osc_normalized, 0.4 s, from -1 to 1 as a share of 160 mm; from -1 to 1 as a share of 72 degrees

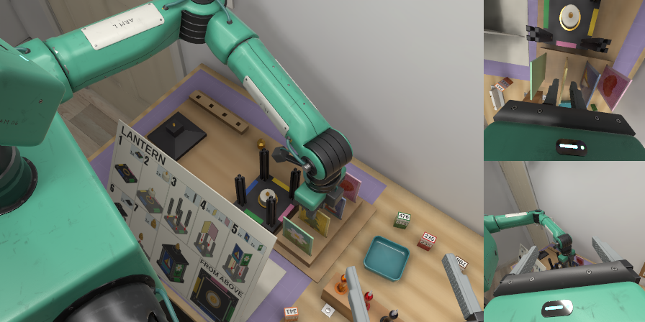R 394 -330 472, 47 88 -7, 88 -47 1, 110. L 502 -83 124, 0 0 -100, 97 24 0, 23. Camera 145 -396 1035, 28 47 -84, 82 -57 -5

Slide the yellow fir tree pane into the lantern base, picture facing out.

[0.000, 0.000, 0.000, 0.000, 0.000, 0.000, -1.00, 0.004, -0.001, -0.082, 0.000, 0.000, 0.000, 0.58]
